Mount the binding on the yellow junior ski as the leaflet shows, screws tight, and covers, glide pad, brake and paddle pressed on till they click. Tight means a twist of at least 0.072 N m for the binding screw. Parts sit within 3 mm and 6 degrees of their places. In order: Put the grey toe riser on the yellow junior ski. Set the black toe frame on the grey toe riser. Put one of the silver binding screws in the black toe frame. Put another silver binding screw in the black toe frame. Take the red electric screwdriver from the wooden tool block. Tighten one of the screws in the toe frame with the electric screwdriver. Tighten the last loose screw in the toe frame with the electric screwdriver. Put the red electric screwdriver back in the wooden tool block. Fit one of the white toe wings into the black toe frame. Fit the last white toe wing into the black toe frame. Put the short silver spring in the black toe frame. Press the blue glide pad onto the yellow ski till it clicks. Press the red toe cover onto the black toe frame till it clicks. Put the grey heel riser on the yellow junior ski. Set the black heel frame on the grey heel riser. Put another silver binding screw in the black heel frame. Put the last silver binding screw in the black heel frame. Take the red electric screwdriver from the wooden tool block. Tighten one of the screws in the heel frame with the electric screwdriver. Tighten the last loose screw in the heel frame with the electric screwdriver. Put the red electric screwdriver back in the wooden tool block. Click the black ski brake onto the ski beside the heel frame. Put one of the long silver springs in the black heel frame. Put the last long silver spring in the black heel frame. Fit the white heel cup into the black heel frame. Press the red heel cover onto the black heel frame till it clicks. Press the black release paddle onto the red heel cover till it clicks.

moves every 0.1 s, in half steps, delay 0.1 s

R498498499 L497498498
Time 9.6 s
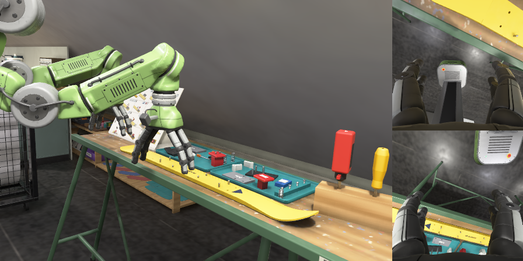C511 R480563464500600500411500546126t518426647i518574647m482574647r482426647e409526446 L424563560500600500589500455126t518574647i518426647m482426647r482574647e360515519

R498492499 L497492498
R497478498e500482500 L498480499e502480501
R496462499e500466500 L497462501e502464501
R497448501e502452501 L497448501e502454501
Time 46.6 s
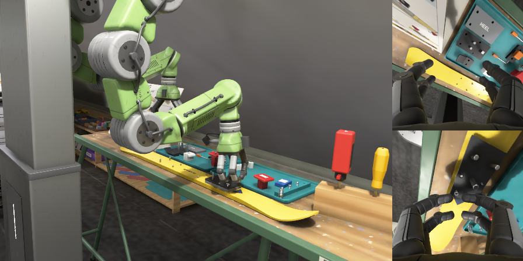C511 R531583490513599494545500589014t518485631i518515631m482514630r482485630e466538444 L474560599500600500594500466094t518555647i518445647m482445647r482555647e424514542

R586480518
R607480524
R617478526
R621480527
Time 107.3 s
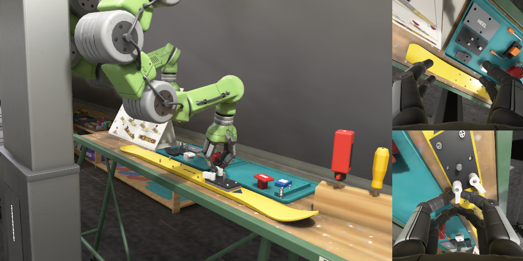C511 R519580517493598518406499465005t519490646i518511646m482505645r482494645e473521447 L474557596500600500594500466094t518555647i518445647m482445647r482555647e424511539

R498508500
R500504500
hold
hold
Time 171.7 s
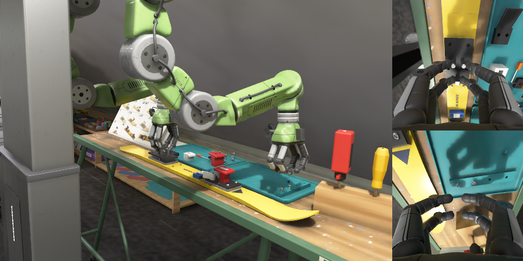C511 R569576488506599488584501555014t518485630i518515630m482514630r482485630e498527460 L473579560500600500576500565020t518519646i518483646m482490646r482511646e408526522

hold
hold
L498500500
L498502500
L498506500500498500500m500519491
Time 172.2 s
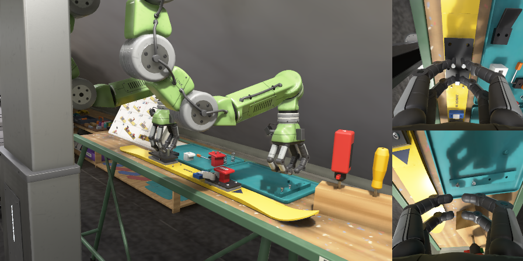C511 R569576488506599488584501555014t518485630i518515630m482514630r482485630e498527460 L474579560500600501576500565020t518519646i518483646m482490646r482511646e408526522

L498508500
L498508500
L498508500
hold
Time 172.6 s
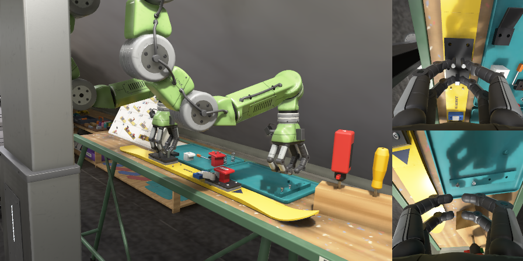C511 R569576488506599488584501555014t518485630i518515630m482514630r482485630e498527460 L474581560499600500575500566020t518519646i518483646m482490646r482511646e408527522

hold
hold
R498514500 Lt500493498i500510497m500510496r500490496
R498532500 L496498499t500499500i500501500m500501500r500499500
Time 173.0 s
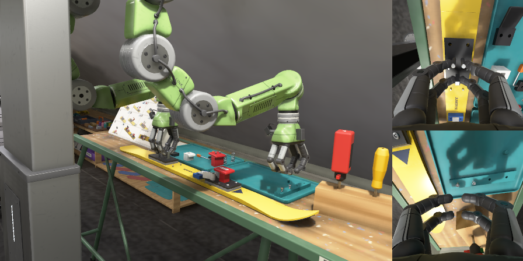C511 R569576488506599488584501555014t518485630i518515630m482514630r482485630e498527460 L474581560500600501575500566020t518519646i518483646m482490646r482511646e408527522

R498546500 L498496500t500501500i500499500m500499500r500501500
R498548500 L498496500t500501500i500499500m500498500r500501500
R496542499 Lt500502499i500498499m500498499r500502499
R496530499 L498494500t500503499i500498499m500498499r500502499
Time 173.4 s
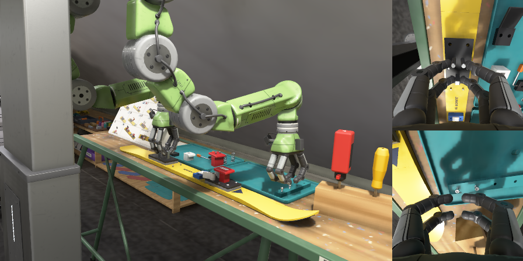C511 R569584488506599488584502555014t518485630i518515630m482514630r482485630e497529460 L474581560499600501575500566024t518521647i518481647m482488647r482513647e408527522

R498516500 L498478500t500507500i500493500m500489500r500511500
L494462501t500505500m500487500r500512500
L479460516498492498500t500502501i500496501
L461468535498480500500t500499500i500499500r500505500
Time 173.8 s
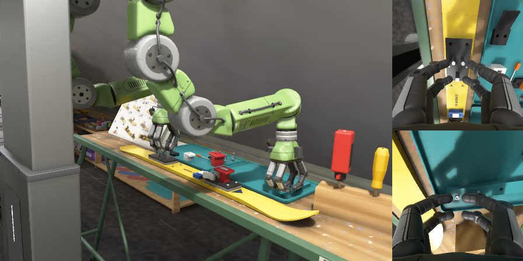C511 R569589488506599488584501555014t518485630i518515630m482514630r482485630e497530460 L473577560500600501575500566035t518527646i518476646m482480646r482521646e408526522

L441478564500466500500
L426486588500458500500t500499500
L420490603500454502500
L419490607502452502500e522490524
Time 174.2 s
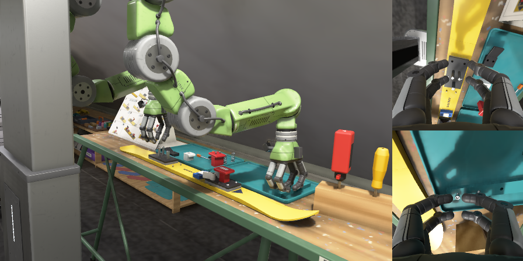C511 R569589488506599488584501555014t518485630i518515630m482514630r482485630e497531460 L462572573501600500560500580035t518526646i518475647m482475646r482525646e407524521

L419488605502452502500e522490535
L415486604502452502500e520492544
L409486597502450502500e513496547
Re500502500 L402484587502450502500e505492548
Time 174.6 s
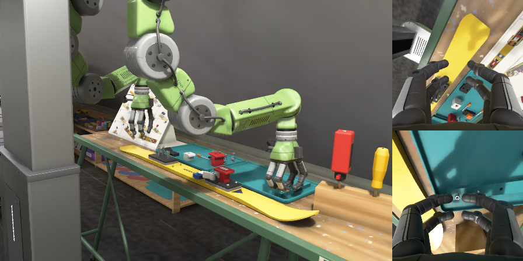C511 R569589488506599488584501555014t518485630i518515630m482514630r482485630e497530460 L446569595501600499529501596035t518526646i518475646m482474646r482525646e411522528

L395484570502454502500
L392482555502458502500
L406480535502464502500
L425480520502474500500
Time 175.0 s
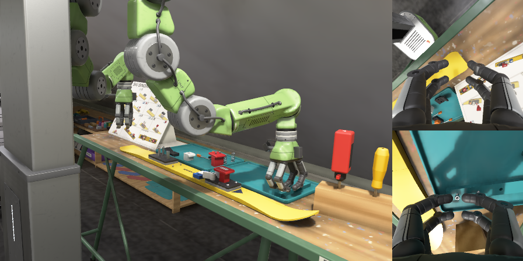C511 R569589488506599488584501555014t518485630i518515630m482514630r482485630e497530460 L425566610500600499496501600035t518526646i518475646m482474646r482525646e411521536

L449482509502484502500
L467484504502488502500
L482490501
L492496499
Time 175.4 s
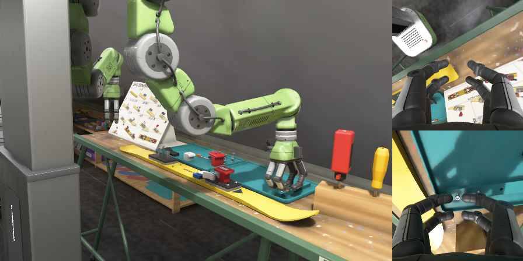C511 R569589488506599488584501555014t518485630i518515630m482514630r482485630e497530460 L413563613500600500482500598035t518526646i518475646m482474646r482525646e410519538

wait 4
L500498498
hold
hold
hold
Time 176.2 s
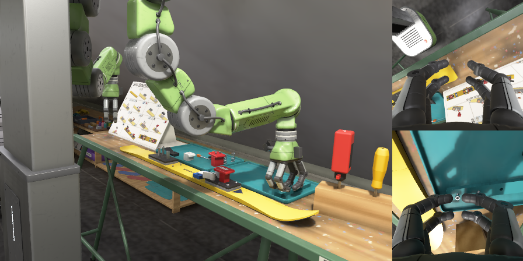C511 R569589488506599488584501555014t518485630i518515630m482514630r482485630e497530460 L412562613500600500481500598035t518526646i518475646m482474646r482525646e409519538

Rt500505500i500495500m500495500r500505500
L498500498
Ri500495500m500495500r500505500
Rt500503500i500495500m500495500r500505500
Rt500503500i500495500m500495500r500505500
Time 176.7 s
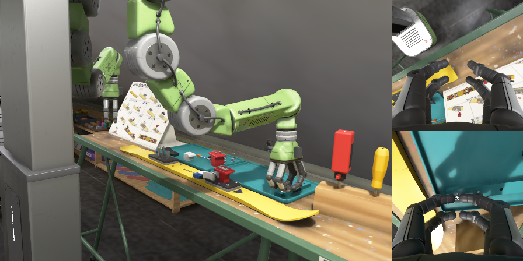C511 R569589488506599488584501555005t518490630i518510631m482510631r482490631e497530460 L412562613500600500481500598035t518526646i518475646m482474646r482525646e409519538

Rt500498500i500501500m500495500r500505500
Rt500500499i500498498m500500499r500500499
L500498498
R498496498t500502500i500497499m500499499r500501499
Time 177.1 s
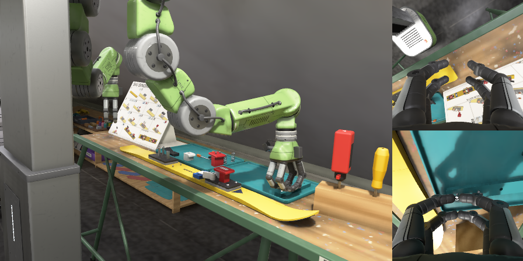C511 R569589488506599488584501555004t518489630i518509630m482507631r482493631e497530460 L412562613500600500481500598035t518526646i518475646m482474646r482525646e409519538

R498488498
R500484498
R500482498
R498476500
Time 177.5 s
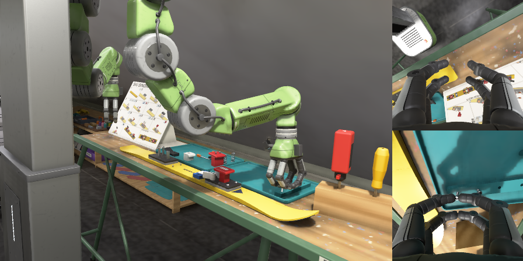C511 R569587488506599488584501555003t518490631i518509631m482507631r482493631e497530460 L412562613500600500481500598035t518526646i518475646m482474646r482525646e409519538

R496468501500498500500
R484470511500488500500
R465482524500472500500
R442490540500454500500
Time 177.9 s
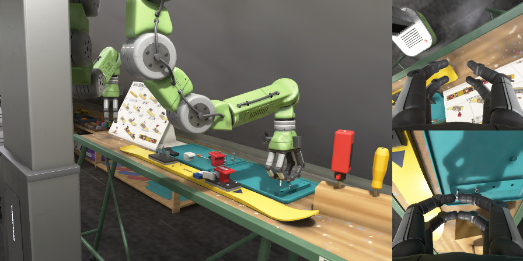C511 R567581490507599489580501560003t518490631i518509631m482507631r482493631e496529460 L413562613500600500481500598035t518526646i518475646m482474646r482525646e409519538

R420492556500436500500
R406492568500424500500
R396492574500416502500
R394490578500412502500
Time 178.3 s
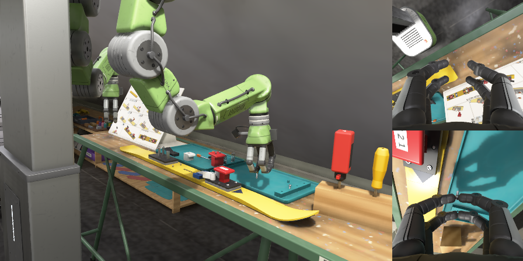C511 R550580502512599493544501590003t518490631i518509631m482507631r482493631e486530458 L412562613500600500481500598035t518526646i518475646m482474646r482525646e409519538

R393490580500412502500
R392492577502412502500
R392490577502410502500
R392490577502410502500
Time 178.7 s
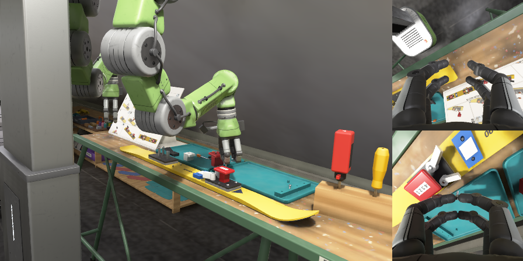C511 R528578519514599501482502598003t518490631i518509631m482507631r482493631e479530455 L412562613500600500481500598035t518526646i518475646m482474646r482525646e409519538

R393490580502412502500
R393492580502412502500
R393490580502410502500
R393488580502410502500
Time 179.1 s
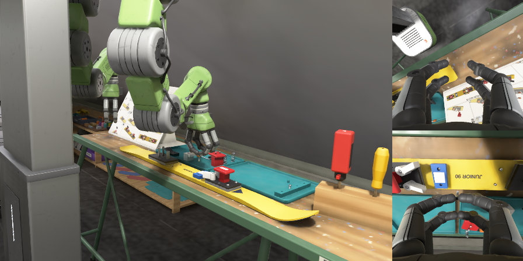C511 R506576536511599509427502568003t518490631i518509631m482507631r482493631e477530458 L412562613500600500481500598035t518526646i518475646m482474646r482525646e410519538

R393490580502412502500
R393490580502412502500
R393488580502410502500
R396488576502414502500
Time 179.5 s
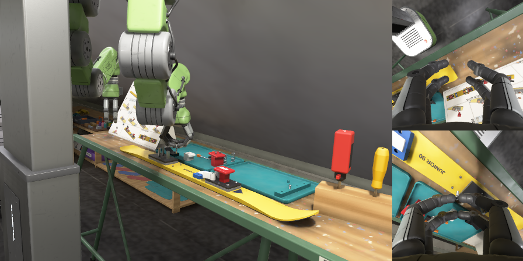C511 R483574553503599513401502510003t518490631i518509631m482507631r482493631e475527468 L412562613500600500481500598035t518526646i518475646m482474646r482525646e410519538

R403488573502418502500
R417490564502430502500
R433492551502444502500
R455506532502462502500
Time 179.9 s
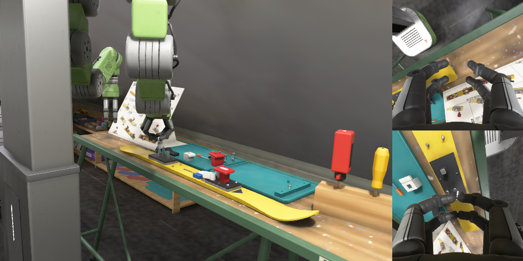C511 R464572568496599512410501457003t518490631i518509631m482507631r482493631e471522482 L412562613500600500481500598035t518526646i518475646m482474646r482525646e410519538

R477530516502480502500
R493544505
R500542498
R501528496502500500500
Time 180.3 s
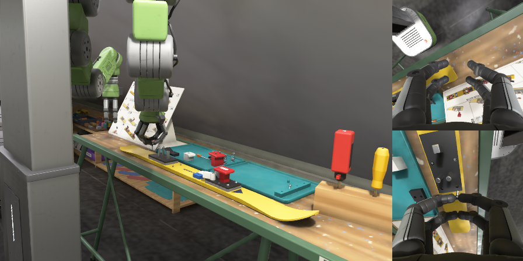C511 R459579571493599511416500445003t518490631i518509631m482507631r482493631e470521487 L412562613500600500481500598035t518526646i518475646m482474646r482525646e410519538

R500514498
hold
R500498498
hold
R503498496
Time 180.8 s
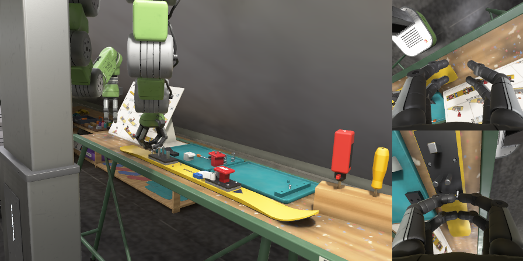C511 R459582571493599512416501445003t518490631i518509631m482507631r482493631e470523487 L412562613500600500481500598035t518526646i518475646m482474646r482525646e409519538

R503500494
R503502494502502502500
R501504496
R500506498500500500500
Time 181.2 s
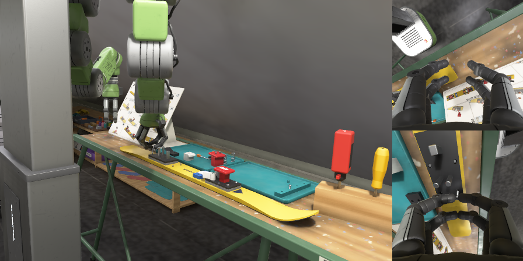C511 R460582571493599512416501445003t518490631i518509631m482507631r482493631e470523486 L412562613500600500481500598035t518526646i518475646m482474646r482525646e410519538

R500506498
R500506498
R500506498
R498508498
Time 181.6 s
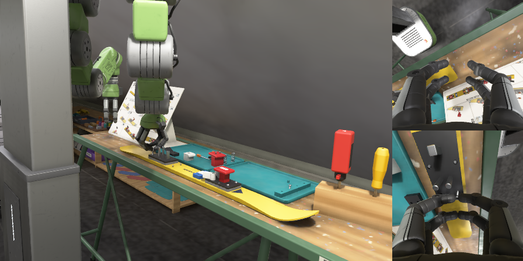C511 R460583571493599512416500445003t518490631i518509631m482507631r482493631e470523486 L412562613500600500481500598035t518526646i518475646m482474646r482525646e409519538

R499508496
R501508496
R501508496
R500506498
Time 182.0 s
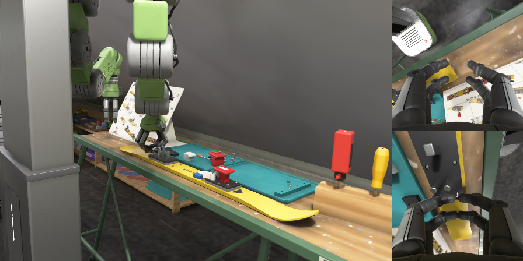C511 R460585571493599512416500445003t518490631i518509631m482507631r482493631e470524486 L412562613500600500481500598035t518526646i518475646m482474646r482525646e410519538

hold
hold
Ri500498499
R500496498i500499500m500499500r500501500
Rt500499500i500501500m500501500r500499500
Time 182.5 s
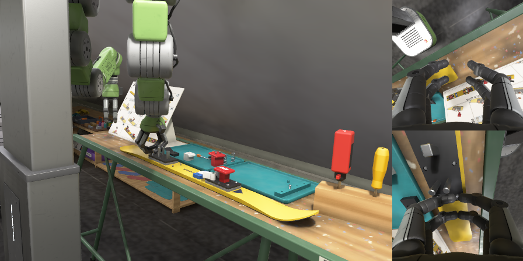C511 R460586571493599512416500446003t518490631i518509631m482507631r482493631e470524486 L412562613500600500481500598035t518526646i518475646m482474646r482525646e409519538

R500496498t500498500i500501500m500502500r500498500
R500496498t500497500i500502500m500503500r500497500
R500492498t500497500i500503500m500503500r500497500
R500478498t500495500i500505500m500506500r500494500
